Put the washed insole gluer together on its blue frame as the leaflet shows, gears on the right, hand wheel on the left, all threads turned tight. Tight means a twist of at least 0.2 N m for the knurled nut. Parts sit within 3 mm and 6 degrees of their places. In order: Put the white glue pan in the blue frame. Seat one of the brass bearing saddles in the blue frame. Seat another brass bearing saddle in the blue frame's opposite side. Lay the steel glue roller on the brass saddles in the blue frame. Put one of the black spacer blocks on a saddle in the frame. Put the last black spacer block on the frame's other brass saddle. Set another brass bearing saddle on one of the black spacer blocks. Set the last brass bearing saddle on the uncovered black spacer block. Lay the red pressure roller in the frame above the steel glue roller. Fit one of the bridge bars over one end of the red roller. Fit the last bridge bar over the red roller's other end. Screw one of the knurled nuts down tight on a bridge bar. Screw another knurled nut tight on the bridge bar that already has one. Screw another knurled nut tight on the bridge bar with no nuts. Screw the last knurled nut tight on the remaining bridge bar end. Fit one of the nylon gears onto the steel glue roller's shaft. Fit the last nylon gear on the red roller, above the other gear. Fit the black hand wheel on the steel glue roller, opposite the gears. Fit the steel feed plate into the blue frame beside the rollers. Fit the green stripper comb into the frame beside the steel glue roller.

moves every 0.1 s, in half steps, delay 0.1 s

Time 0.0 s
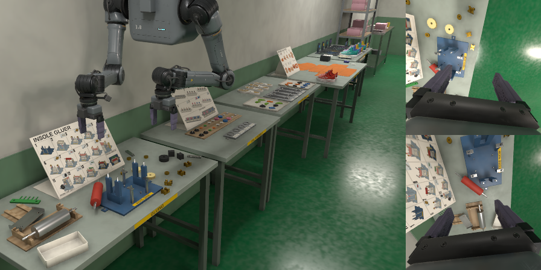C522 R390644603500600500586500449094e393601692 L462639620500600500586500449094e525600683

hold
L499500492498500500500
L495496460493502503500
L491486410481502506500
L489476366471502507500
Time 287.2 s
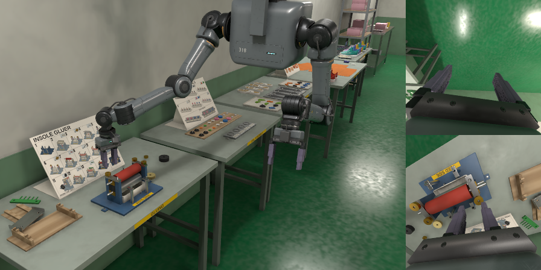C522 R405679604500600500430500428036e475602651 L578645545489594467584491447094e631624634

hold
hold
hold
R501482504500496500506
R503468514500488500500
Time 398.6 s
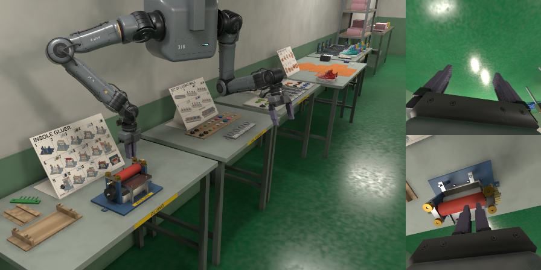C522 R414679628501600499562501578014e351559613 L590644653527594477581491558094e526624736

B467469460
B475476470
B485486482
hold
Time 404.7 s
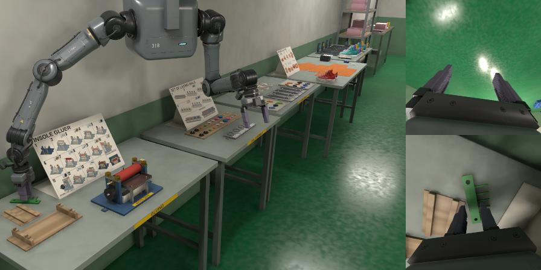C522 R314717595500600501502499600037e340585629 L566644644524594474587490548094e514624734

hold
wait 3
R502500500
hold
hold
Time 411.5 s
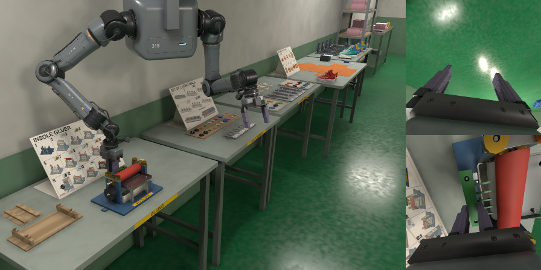C522 R403699621499600500586500450023e339589640 L566644644524594474587490548094e514624734

R500512500
R500510500
hold
hold
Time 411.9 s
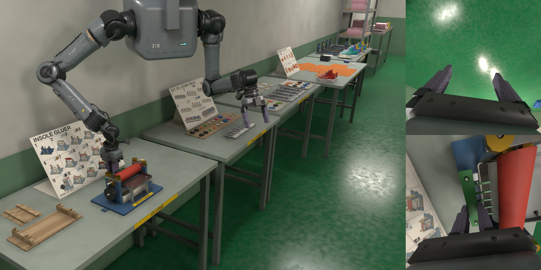C522 R403701621500600500586500450023e339590640 L566644644524594474587490548094e514624734

R500500500500500500511
hold
hold
hold
hold
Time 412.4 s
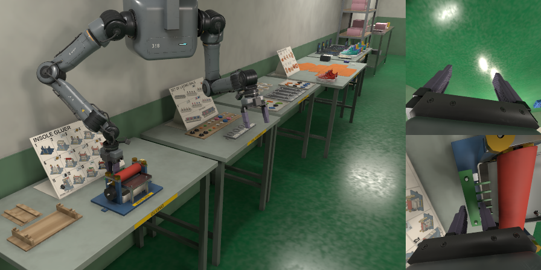C522 R403701621500600500586500450034e339590640 L566644644524594474587490548094e514624734

hold
R500494500
R500474500
R500452500
R500438500
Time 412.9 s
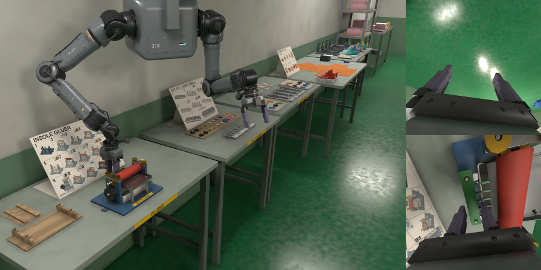C522 R403697621500600500586500449034e338587639 L566644644524594474587490548094e514624734

R500432500
R500430500
R500436500
R500450500
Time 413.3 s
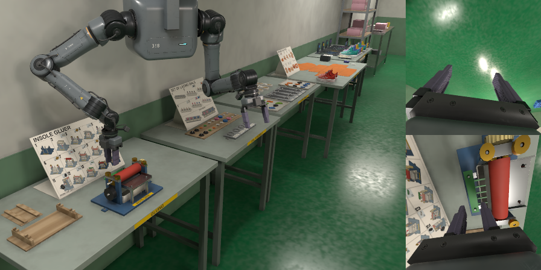C522 R403682621500600500586500450034e334580634 L566644644524594474587491548094e514624734

R500468500
R500486500
hold
hold
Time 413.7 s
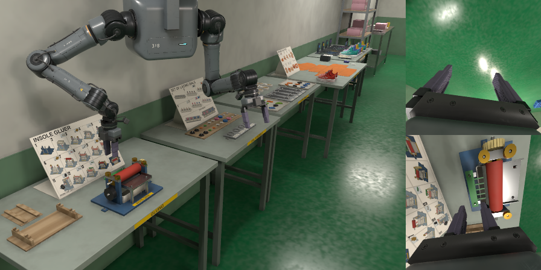C522 R403676621500600500586500450034e334578633 L566644644524594474587491548094e514624734

hold
hold
hold
hold
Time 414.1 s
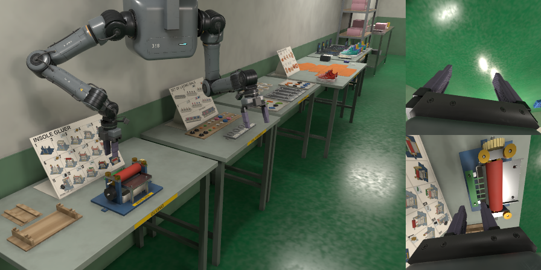C522 R403676621500600500586500450034e334578633 L566644644524594474587490548094e514624734

hold
hold
hold
hold
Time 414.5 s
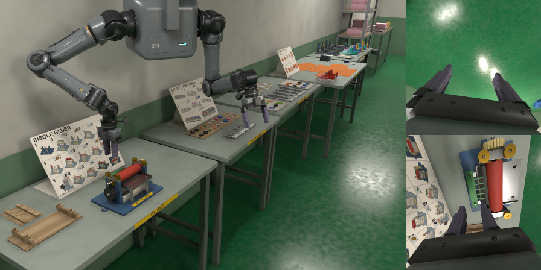C522 R403676621500600500586500449034e334578633 L566644644524594474587490548094e514624734

done
